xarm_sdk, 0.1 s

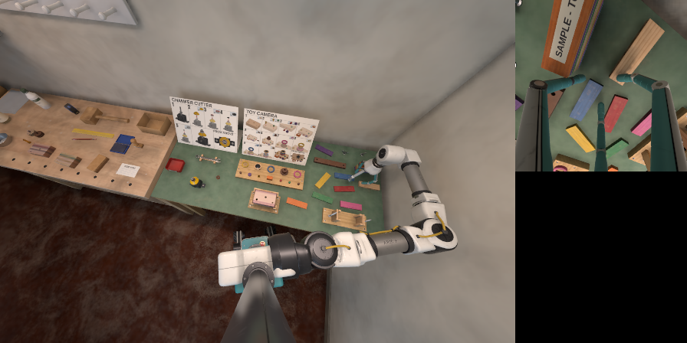R 369 -660 892, 0 1 -100, -95 32 0, 70, tips 0 -42 200, 36 21 200, -36 21 199. Base. Head -8 66. Camera 62 -21 1862, 41 -5 -91, -13 -99 -1
arm.set_servo_cartesian([369.0, -660.2, 892.0, 180.0, 0.3, -108.7])
arm.set_gripper_position(340)
arm.move_thumb(0.0, -41.5, 199.8)
arm.move_index(35.8, 20.8, 199.6)
arm.move_middle(-35.8, 20.6, 199.3)
base.move(0.0, 0.0, 0.0)
head.move(-7.7, 65.6)

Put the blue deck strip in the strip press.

arm.set_servo_cartesian([370.1, -656.8, 892.2, 180.0, 0.3, -108.7])
arm.set_gripper_position(341)
arm.move_thumb(0.0, -41.8, 200.0)
arm.move_index(36.1, 21.0, 199.7)
arm.move_middle(-35.4, 20.3, 199.7)
base.move(0.0, -0.1, 0.0)
